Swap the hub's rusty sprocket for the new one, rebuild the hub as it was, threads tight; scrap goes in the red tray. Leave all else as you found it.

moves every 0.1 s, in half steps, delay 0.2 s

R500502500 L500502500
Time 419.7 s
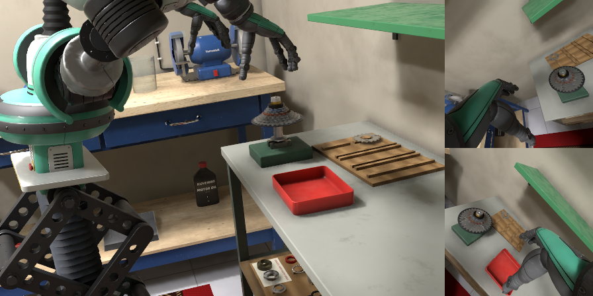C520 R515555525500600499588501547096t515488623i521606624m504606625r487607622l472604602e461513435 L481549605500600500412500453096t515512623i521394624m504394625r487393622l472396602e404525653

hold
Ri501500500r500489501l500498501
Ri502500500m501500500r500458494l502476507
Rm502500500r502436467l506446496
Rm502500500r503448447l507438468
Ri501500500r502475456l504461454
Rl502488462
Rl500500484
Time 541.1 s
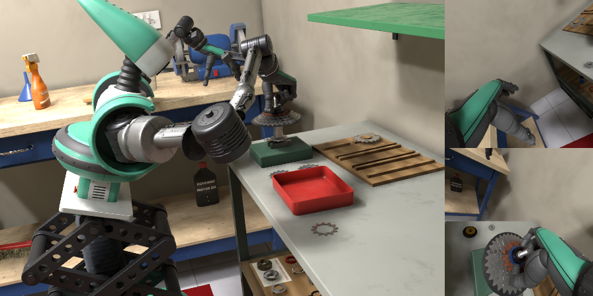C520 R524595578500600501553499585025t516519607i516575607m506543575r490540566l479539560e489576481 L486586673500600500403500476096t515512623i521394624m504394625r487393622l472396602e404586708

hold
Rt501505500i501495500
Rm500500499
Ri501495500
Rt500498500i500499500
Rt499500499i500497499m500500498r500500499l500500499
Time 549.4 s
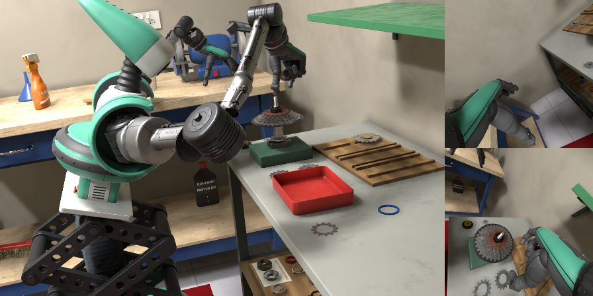C520 R527575563498600501553501585041t515508617i515586619m506543574r490540566l479539560e486574478 L486586673500600500403500476096t515512623i521394624m504394625r487393622l472396602e404587708

R491552534e508512507
R500566512e499524490
R502560501e495524485
R501548498e494516487
R500530500
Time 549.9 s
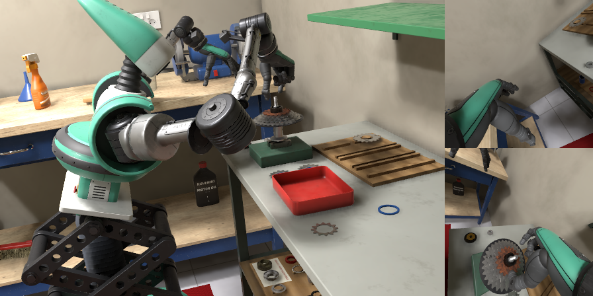C520 R523583578498600501553500585041t515508617i515586619m506543574r490540566l479539560e491573484 L486586673500600500403500476096t515512623i521394624m504394625r487393622l472396602e404586708

R500514500
hold
hold
R498514499
R498522499499500502500m500500502
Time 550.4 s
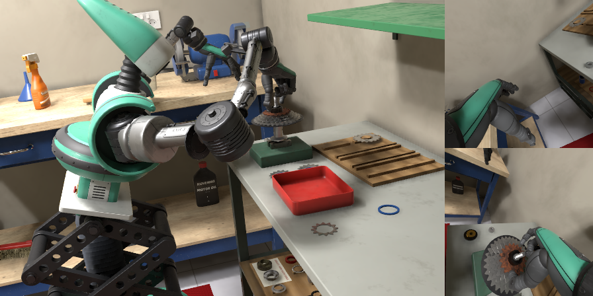C520 R523590578498600501553500585041t515508617i515586619m506544573r490540566l479539560e490576483 L486586673500600500403500476096t515512623i521394624m504394625r487393622l472396602e404586708

R498526499
R496526500t500502497i500497496
Rt500505492i500495492
hold
Rt500504497i500498501
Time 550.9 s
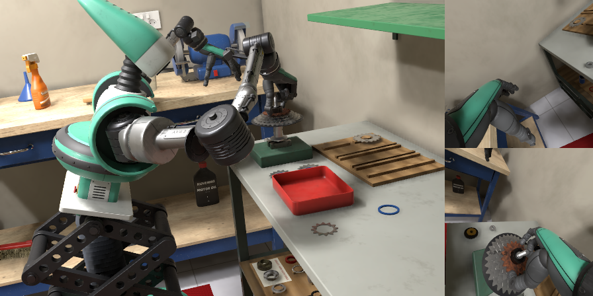C520 R524594578497600501553501585040t515509616i515584616m506544575r490540566l479539560e490577482 L486587673500600500403500476096t515512623i521394624m504394625r487393622l472396602e404586708

Rt500506503i501491503m500500498r500500499l500500499
Rt500511503i502484501m500500497r500500497l501500497
Rt500515501i502481497
Rt501516499m500500497r500500497
Rt501517497m500500497r500500497l501500497
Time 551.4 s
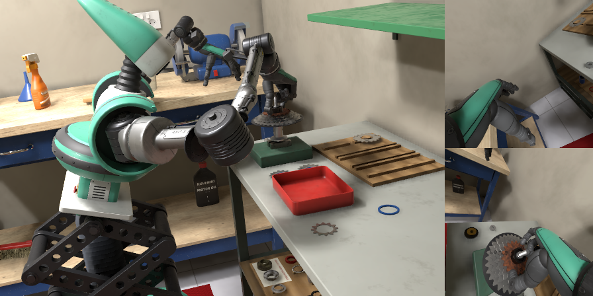C520 R524594578497600501553501585039t515509615i515584616m506544573r491540564l479539558e490577482 L486586673500600500403500476096t515512623i521394624m504394625r487393622l472396602e404586708

Rm500500497
R497506501m500500497r499500497
Rm500500497r499500497l500500498
hold
Rm500500497r500501497l500501498
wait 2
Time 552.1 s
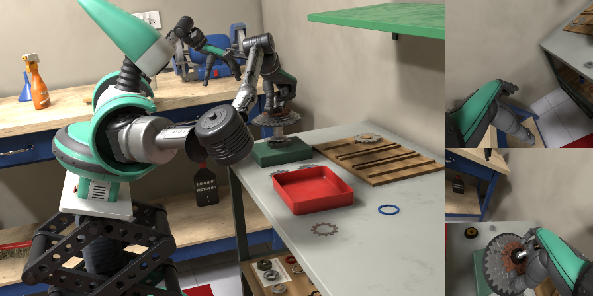C520 R524594578497600501553501585040t515510615i515584616m506545570r490540558l479539553e490577482 L486586673500600500403500476096t515512623i521394624m504394625r487393622l472396602e404586708

R496504500m500500497r500501499l500501499
R496500500
hold
R497498501t500517497m500500497r499501499l500501499
R497496501
R496494500
Rm500500498r500501499
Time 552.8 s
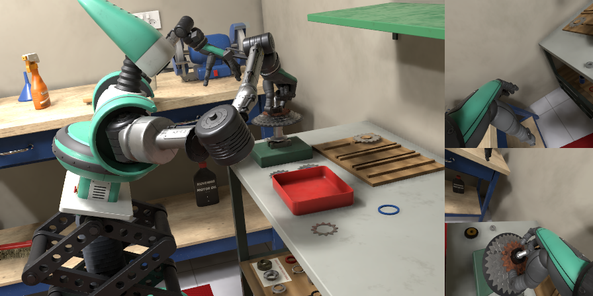C520 R524594578497600501553501585040t515510615i515584616m506545566r490541557l478541551e490577482 L486587673500600500403500476096t515512623i521394624m504394625r487393622l472396602e404586708

hold
hold
R497492501
R497486501
R497484501
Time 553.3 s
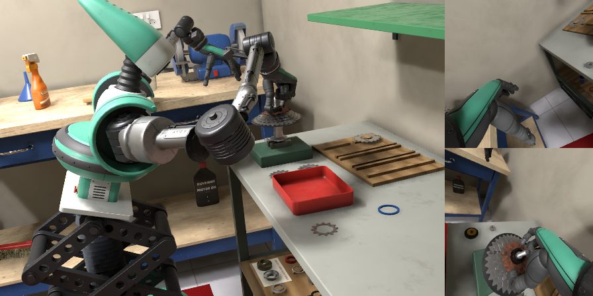C520 R524593578497600501553501585040t515510615i515584616m506546564r490543556l478542551e490577482 L486586673500600500403500476096t515512623i521394624m504394625r487393622l472396602e404586708

R497486501
R498482499
R498476499
R497464498
R497454498
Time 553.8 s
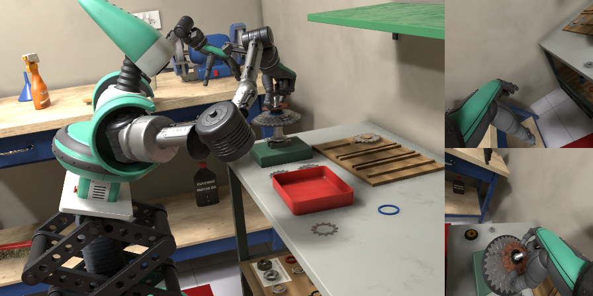C520 R523589578497600501553501585040t514510615i515584616m506545564r490543556l478542551e491576483 L486586673500600500403500476096t515512623i521394624m504394625r487393622l472396602e404586708

R497450501
R497456501
R498474499
hold
hold
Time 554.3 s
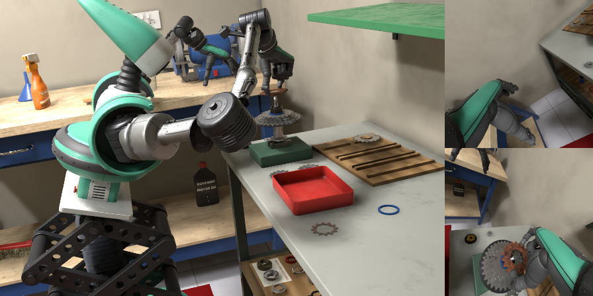C520 R523578578497600501553501585040t514510615i515584616m506545564r490543556l478542551e492572486 L486586673500600500403500476096t515512623i521394624m504394625r487393622l472396602e404586708

hold
R503502483t503517497m501500499
R506504462e484502476
R511506439e472508460
R514508422e464514451
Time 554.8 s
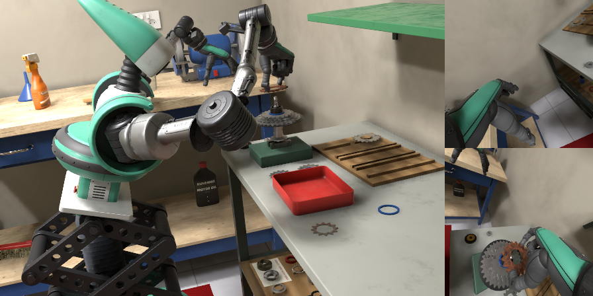C520 R523577576497600501553501585040t515510615i515584616m506545563r490543556l478542551e492572486 L486587673500600500403500476096t515512623i521394624m504394625r487393622l472396602e404586708

R517508408e459520448
R519510397e453520446
R522508392t500517497
R521510389
R520516391
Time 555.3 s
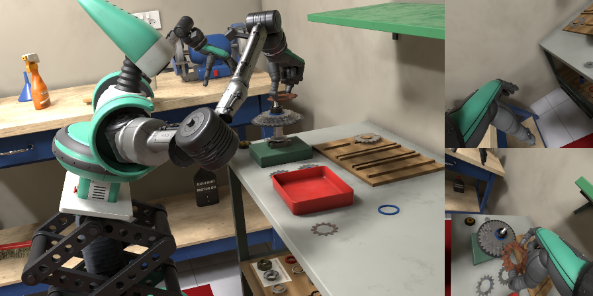C520 R527579554497600501553500585040t516510615i515584616m507545563r490543556l478542551e482576473 L486587673500600500403500476096t515512623i521394624m504394625r487393622l472396602e404587708

R520524396
R519540402
R515558411
R512578425
R508592440
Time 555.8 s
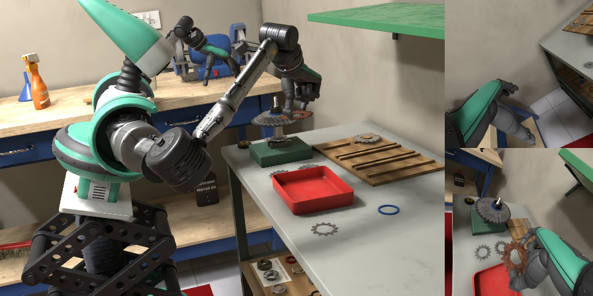C520 R532585527497600501553500585040t515510615i515584616m507545563r490543556l478542551e468581463 L486586673500600500403500476096t515512623i521394624m504394625r487393622l472396602e404587708

R506600450
R504600458
R504596470
R501590482
R501576494
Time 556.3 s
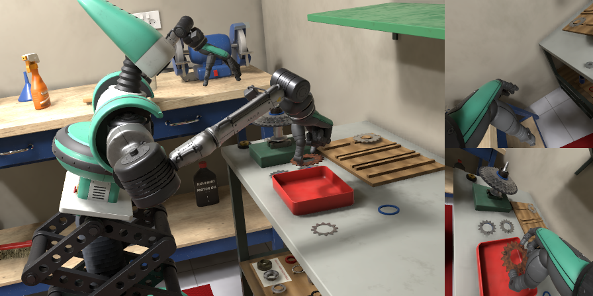C520 R534609513497600501553501585040t515510615i515584616m507545563r490543556l478542551e454584457 L486586673500600500403500476096t515512623i521394624m504394625r487393622l472396602e404587708

R499560497
R500542500
R500530500t500513498i502487497
R500516500t500504500i501496500
Rt500499501i500501501
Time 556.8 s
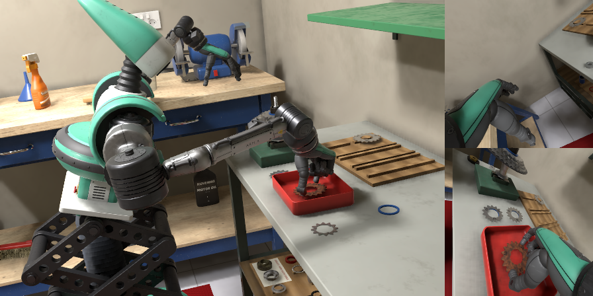C520 R534624512497600501553501585040t515510615i515584616m507545563r490543556l478542551e450585455 L486586673500600500403500476096t515512623i521394624m504394625r487393622l472396602e404587708

Rt500498503i499502503
Rt500499503i499502503
hold
Rt500497503i500502503
R498504499t501495505i500504505
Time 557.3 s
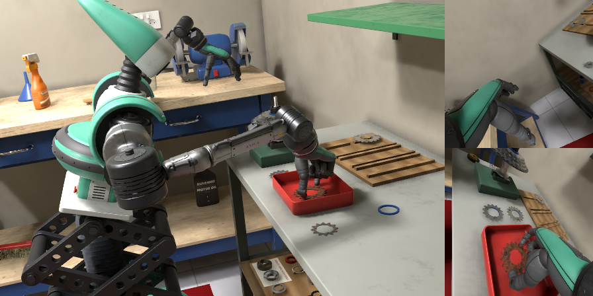C520 R534625512497600501553501585041t515510617i515586619m507545563r490543556l478542551e449585455 L485586673500600500403500476096t515512623i521394624m504394625r487393622l472396602e404587708

R498502499
Rt501497503i501504503
R500508500t501498501
hold
hold
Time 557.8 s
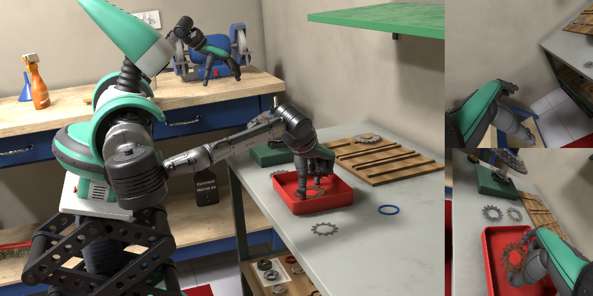C520 R534624512497600501553501585045t515508623i515590624m507545563r490543556l478542551e449585455 L485586673500600500403500476096t515512623i521394624m504394625r487393622l472396602e404587708

R500490500t499498499
R500468500t499499498i500498497m499498512r500498511l501497509
R502440504t499502497i499496498
R506430510t500507501i500491500m499499508r500499507l501499506
R524448538500498500500t500500499i500498497m500500503r500500503l500500502
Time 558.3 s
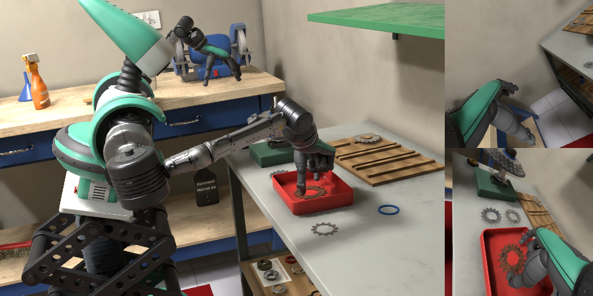C520 R534620512497600501553501585044t515506621i516589623m506543568r490541561l479539555e450585455 L486586673500600500403500476096t515512623i521394624m504394625r487393622l472396602e404587708

R546478567t500502499i500498500r500500501
R559498588500498500500t500507497i500494499m500500498r500500499l500500499e591500535
R562502592499498497500t500499497i500501498m500501500r500500501l500500501e587498545
R560500591499498497500t500502500i500497499m500500499r500500499l500501500e584496550
R560504591501498498500t501507500i501493499m500500498r500500497l500501498
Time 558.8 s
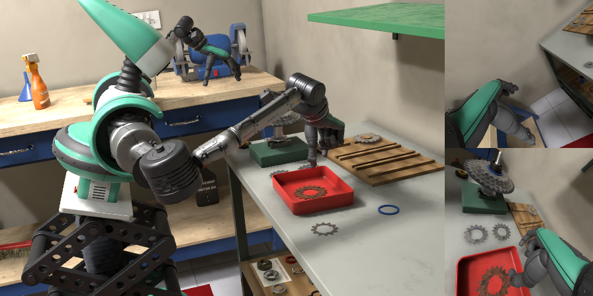C520 R544611526497600501552501586033t515513620i515581622m506543573r490541565l479539558e464586461 L486587673500600500403500476096t515512623i521394624m504394625r487393622l472396602e404587708

R562504592499498497500t499497499i500503499m500500501r500500501l500500501
R562504592499498497500t500495498i500506498r500500501l500500501
R562504592499498497500i499508498
R561504590501498498500t500497499
R560504591501498498500l501500500
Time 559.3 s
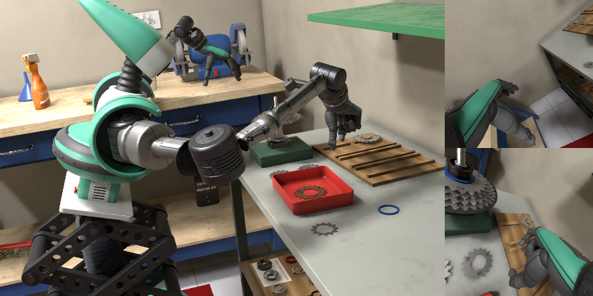C520 R560611549498600500550501587038t515510618i515584619m506544574r490540566l478539559e486585476 L486586673500600500403500476096t515512623i521394624m504394625r487393622l472396602e405587708

R562504592499498497500e552488596
R563504591499498497500e547484605
R561504590500498496500e537484606
R554514581
R548522568499498497500
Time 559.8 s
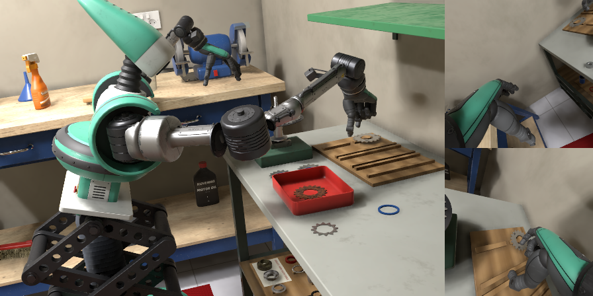C520 R576611572498600500548501588041t515509617i515586618m506544574r490540566l479539559e501583500 L486586673500600500403500476096t515512623i521394624m504394625r487393622l472396602e404586708

R531532542
R514538520
R505530503
hold
hold
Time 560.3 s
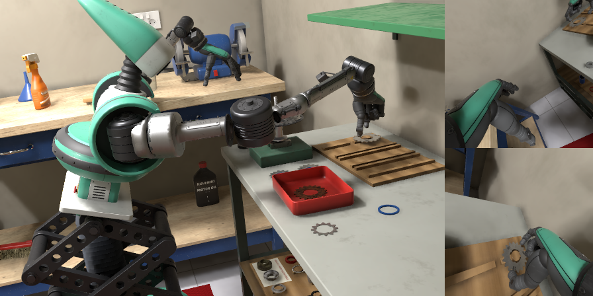C520 R584617585499600499547501588041t515509617i515586618m506544574r490540566l479539559e506583519 L486586673500600500403500476096t515512623i521394624m504394625r487393622l472396602e404587708

hold
R507506504503500499500
R514510508
R512516507
R505518503
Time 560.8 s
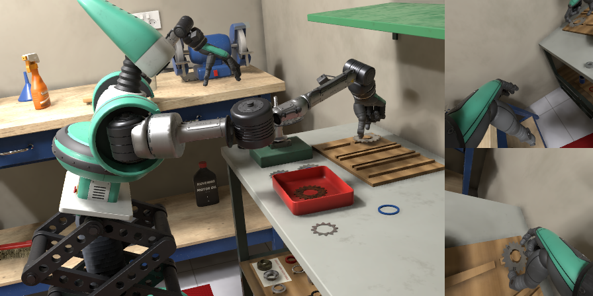C520 R585619585500600500547500588041t515509617i515586618m506544574r490540566l479539559e506584520 L485586673500600500403500476096t515512623i521394624m504394625r487393622l472396602e404587708

R500516500
R498512499
R500508500
hold
hold
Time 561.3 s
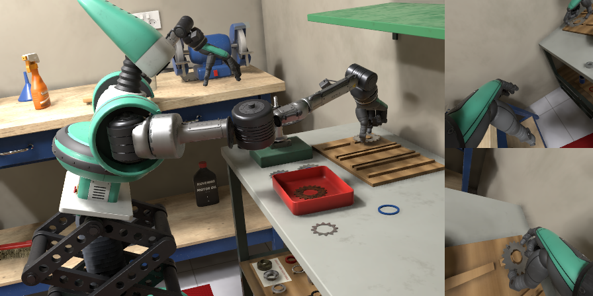C520 R586622586500600501547500588041t515509617i515586618m506544574r490540566l479539559e506586522 L486586673500600500403500476096t515512623i521394624m504394625r487393622l472396602e404587708

Rt500502497i500497496
Rt500505492i500495492
hold
Rt500504499i501496501
R498500499t500506504i502489503m500500498r500500498l500500498
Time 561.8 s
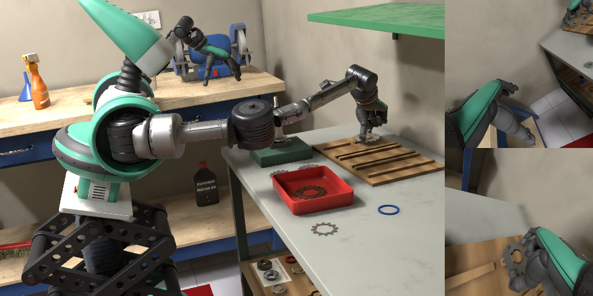C520 R587622586500600500547500588039t515510613i514586613m506544574r490540566l479539559e506586522 L486587673500600500403500476096t515512623i521394624m504394625r487393622l472396602e404587708

Rt500511503i502483501m500500497r500500497
Rt501514500i502483498m500500497l500500497
Rt500516498i501485497m500500497r500500497
Rt500517497m500500497r500500497l501501498
Rm500500497l501501498
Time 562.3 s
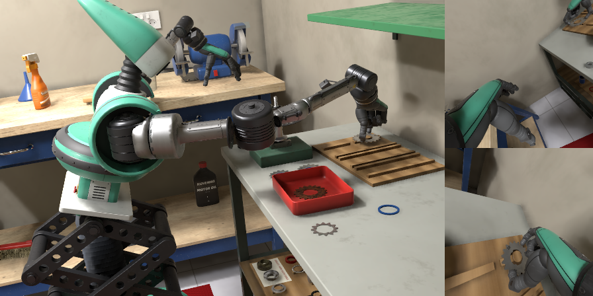C520 R587622586500600501547500588039t515509616i515583616m506544571r490540563l479539557e506586522 L486586673500600500403500476096t515512623i521394624m504394625r487393622l472396602e404587708

Rm500500497r500500497l501501498
hold
Rm500500497r500501497l500500498
hold
Rm500500497r500501498l500500498
R500500500
R500498500
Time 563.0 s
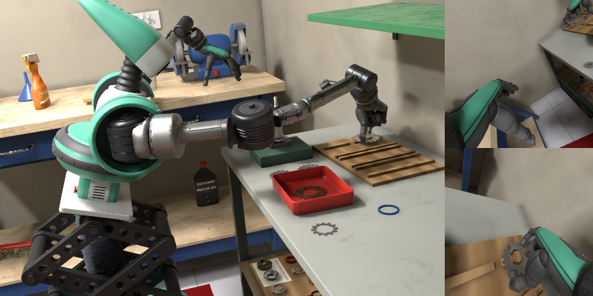C520 R586622586500600500547500588039t515509616i515583615m506544565r490541558l479541553e506586522 L486586673500600500403500476096t515512623i521394624m504394625r487393622l472396602e404587708

R500496500m500501499r499501499l500501499
R500496500
R498496499
hold
hold
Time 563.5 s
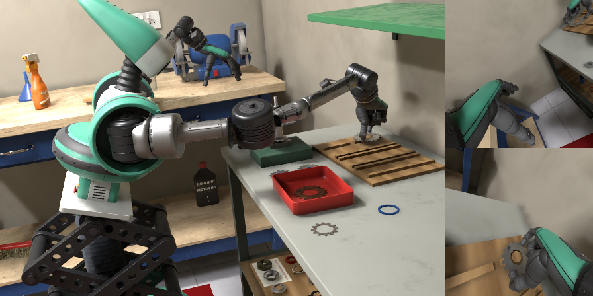C520 R587621586500600500547500588040t515509616i515584615m506545563r490542556l478541551e506585522 L486586673500600500403500476096t515512623i521394624m504394625r487393622l472396602e404587708

R500500500
hold
hold
R498484499
R498468496
R487462483500498500500
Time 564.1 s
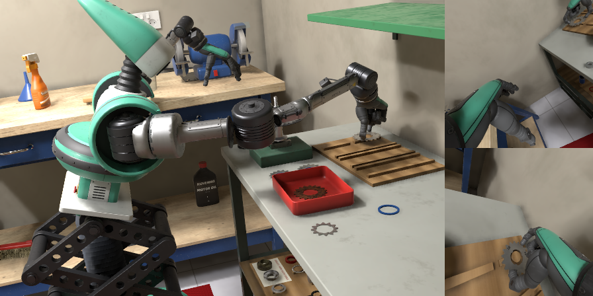C520 R587621586500600501547500588040t515509616i515584615m506545563r490542556l478542551e506585522 L486586673500600500403500476096t515512623i521394624m504394625r487393622l472396602e404587708

R472472465500496500500
R455482439500492500500e487498408
R442490421500490500500e476502391
R432492411501488503500e467506387
R428492409501486503500e460508395
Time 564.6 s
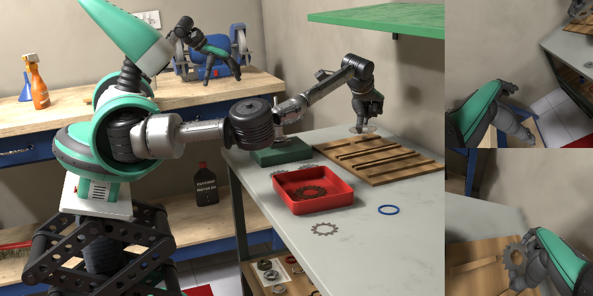C520 R582613579500600500544500590040t515509616i515584615m506545563r490542556l478542551e505583512 L486587673500600500403500476096t515512623i521394624m504394625r487393622l472396602e404587708

R428492406501486503500
R428490406500486504500
R424484409500486504500
R423476415500486504500
R420456434499484502500
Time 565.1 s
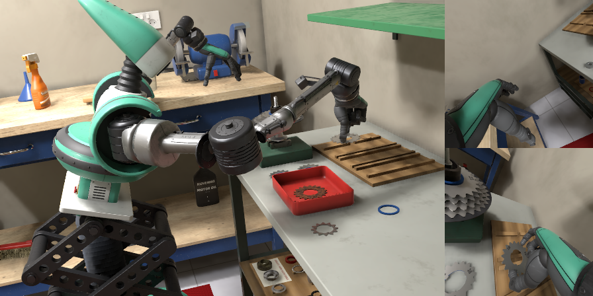C520 R564611556500600501534500594040t515509616i515584615m506545563r490542556l478542551e493585485 L486586673500600500403500476096t515512623i521394624m504394625r487393622l472396602e404587708

R422436456499484502500
R426416484500486504500e477472480
R432408509500486504500 Le500498500
R437408532500486504500
R440414550501486503500
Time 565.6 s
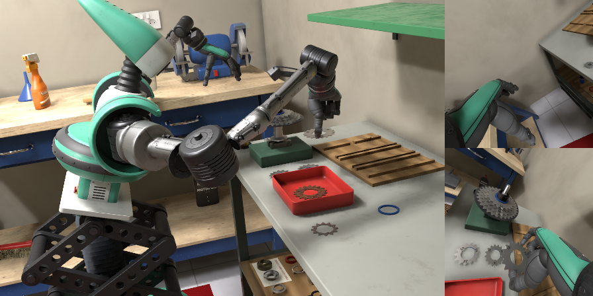C520 R544598542498600500523500597040t515509616i515584615m506545563r490542556l478542551e482583472 L486586673500600500403500476096t515512623i521394624m504394625r487393622l472396602e404587708

R444434571501486503500
R451452590499486502500
R459470604499488502500
R465486607501488503500
R471500597501490503500
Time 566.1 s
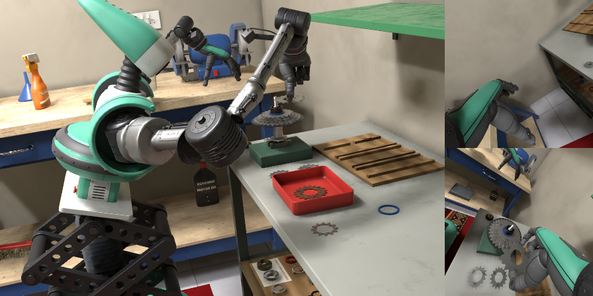C520 R530578557497600500511501599040t515509616i515584615m506545563r490542556l478542551e487576479 L485586673500600500403500476096t515512623i521394624m504394625r487393622l472396602e404586708

R477512577502492501500
R488532544e510502515
R497550517e498514492
R502556501e495518485
R501550498
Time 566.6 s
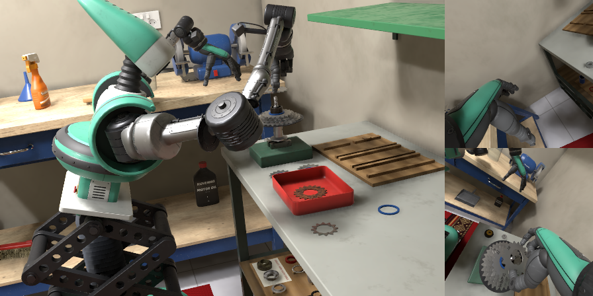C520 R523579578495600499503501600040t515509616i515584615m506545563r490542556l478542551e495574491 L486587673500600500403500476096t515512623i521394624m504394625r487393622l472396602e404587708

R499532497500500500500
R500512500
hold
hold
R500506500501500503500
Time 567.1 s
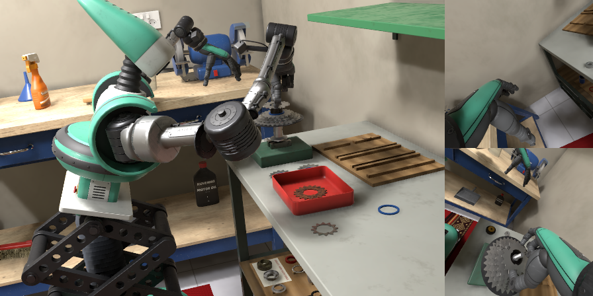C520 R523588579495600499503501600040t515509616i515584615m506545563r490542556l478542551e494578488 L486586673500600500403500476096t515512623i521394624m504394625r487393622l472396602e404586708

R501510498500500504500
R501510498
R500506500
R500508500
R500510500
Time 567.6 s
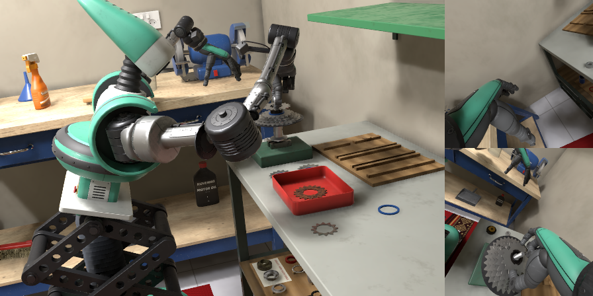C520 R524590578493600499503501600040t515509616i515584615m506545563r490542556l478542551e494578488 L486586673500600500403500476096t515512623i521394624m504394625r487393622l472396602e404586708

hold
hold
hold
R498506499
R500512500
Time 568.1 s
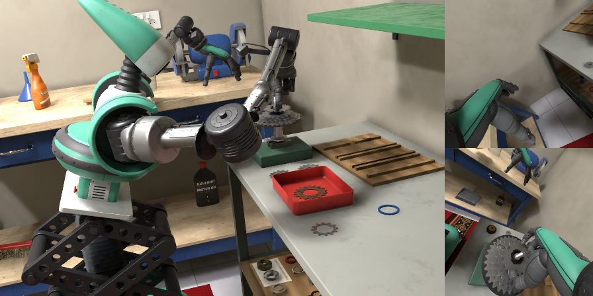C520 R524591578493600499503501600040t515509616i515584615m506545563r490542556l478542551e494579488 L486586673500600500403500476096t515512623i521394624m504394625r487393622l472396602e404586708

R500516500
R500514500t501512498i501489498r500501499
Rt500504500i500496500r500501500
Rt500500501i500501501r500499500
Rt500498503i500502503r500499500
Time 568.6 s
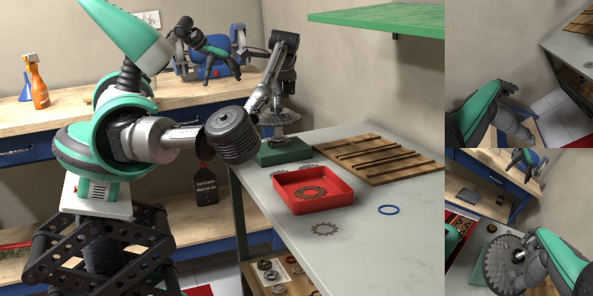C520 R524593579493600499503501600040t515509616i515584615m506545563r490543556l478542551e494580487 L486586673500600500403500476096t515512623i521394624m504394625r487393622l472396602e404586708

Rt500499503i500502503
hold
Rt500498502i500502503
Rt501497505i500503505
R498498499i500503505
R498486499t501500503
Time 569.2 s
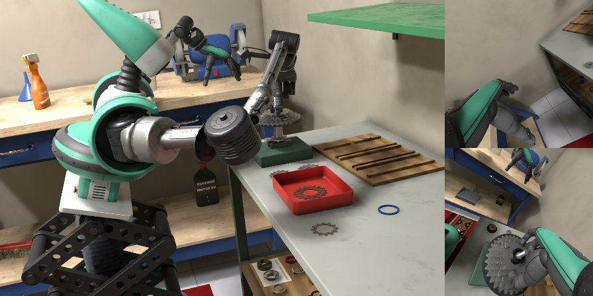C520 R524593578493600499503501600042t515508619i515586619m506545563r490542556l478542551e494580487 L486586673500600500403500476096t515512623i521394624m504394625r487393622l472396602e404586708

R498472499t500501501
R498448499t499500500i500499500m500500501r500500501l500500501
R500432493t499500497i500497496m500499511r500499510l501497509
R511440465500506500500t500505491i501492487e493474496
R524460433501512498500t501511484i502489484e480482472
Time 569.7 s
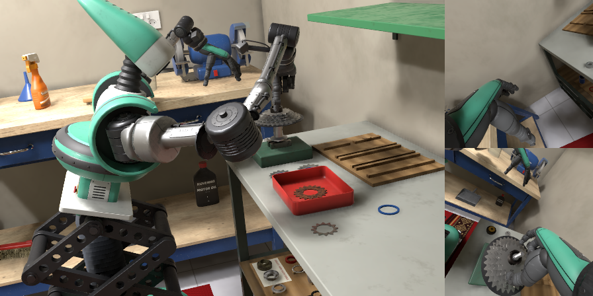C520 R524587578493600499503501600046t516506623i515589624m506545563r490542556l478542551e495578489 L486586673500600500403500476096t515512623i521394624m504394625r487393622l472396602e404586708

R534484406499516497500t501511486i502490488m500500503l500500502e469498454
R540498393499518497500t499502498i499500500l500501500e463508448
R540506389499520497500t499504499i500497499m500500498r500500498l500501498e462510450
R540508389499520497500t500501498i500498499m500500501r500499500l500501500e462508454
R542510390498518499500t500501499i500499499m500500499e463510460
